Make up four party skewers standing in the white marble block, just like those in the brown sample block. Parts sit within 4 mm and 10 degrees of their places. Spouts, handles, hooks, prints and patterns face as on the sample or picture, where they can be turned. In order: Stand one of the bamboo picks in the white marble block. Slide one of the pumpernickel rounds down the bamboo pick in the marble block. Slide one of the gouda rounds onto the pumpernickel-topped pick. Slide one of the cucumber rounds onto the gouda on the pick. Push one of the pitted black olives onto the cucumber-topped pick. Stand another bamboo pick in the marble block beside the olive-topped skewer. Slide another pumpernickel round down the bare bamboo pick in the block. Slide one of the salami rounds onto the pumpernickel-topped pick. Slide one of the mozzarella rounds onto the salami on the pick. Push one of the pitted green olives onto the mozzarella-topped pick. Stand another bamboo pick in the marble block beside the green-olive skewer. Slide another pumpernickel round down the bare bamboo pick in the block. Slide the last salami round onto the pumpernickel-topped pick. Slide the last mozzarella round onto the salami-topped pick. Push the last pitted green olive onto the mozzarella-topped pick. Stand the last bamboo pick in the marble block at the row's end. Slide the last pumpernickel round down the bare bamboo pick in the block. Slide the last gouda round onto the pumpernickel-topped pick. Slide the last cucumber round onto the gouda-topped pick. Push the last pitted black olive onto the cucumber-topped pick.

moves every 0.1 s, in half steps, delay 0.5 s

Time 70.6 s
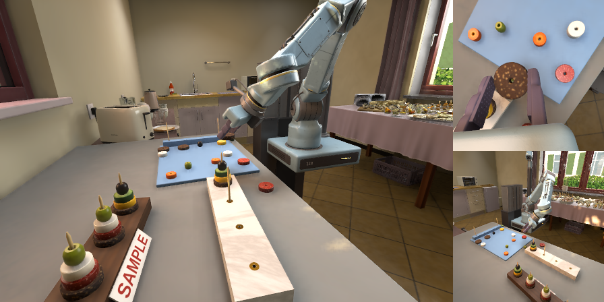C519 R501536393443574536554501584043e583457422

R515496398498480500500
R515502408500486500500
R510510434500492500500
R505514462
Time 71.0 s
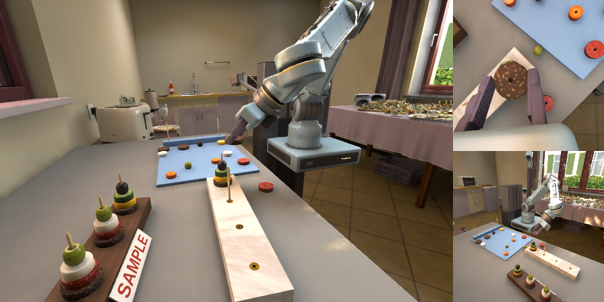C519 R505533370438573527539500592043e584462416

R503510484
hold
hold
hold
